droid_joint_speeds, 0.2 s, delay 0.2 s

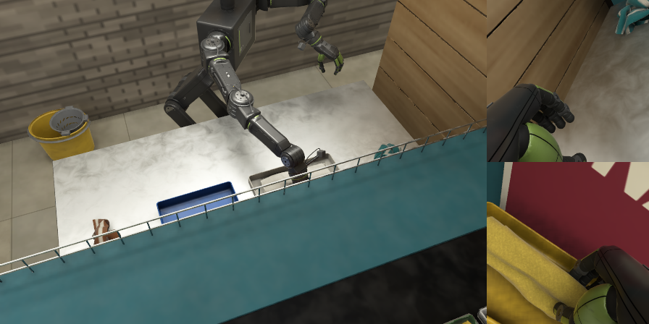R joints 85 51 -96 24 -88 47 -157, 607 -647 891, 8 11 -99, 71 -71 -3, 12, tips 16 34 123, 20 63 125, 4 61 124, -13 58 122, -28 59 109. L joints 93 21 -86 112 -133 91 -94, 498 0 1001, 17 0 -98, -98 5 -17, 41, tips 15 -19 124, 21 -75 125, 4 -75 125, -12 -75 121, -27 -77 110. Torso joints 382. Base. Camera 706 -1508 2164, -25 59 -77, 93 36 -2

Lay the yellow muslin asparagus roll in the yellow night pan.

[0.01, 0.02, -0.01, 0.05, -0.02, 0.00, 0.04, 1.00, 0.000, 0.000, 0.000, 0.000, 0.000, 0.000, 0.000, 0.000, 0.000, 0.000, 0.000, 0.000, 0.000, 0.000, 0.000, 0.00, 0.00, 0.00, 0.00, 0.00, 0.00, 0.00, 0.57, 0.000, 0.000, 0.000, 0.000, 0.000, 0.000, 0.000, 0.000, 0.000, 0.000, 0.000, 0.000, 0.000, 0.000, 0.000, 0.000, 0.000, 0.000, 0.00]
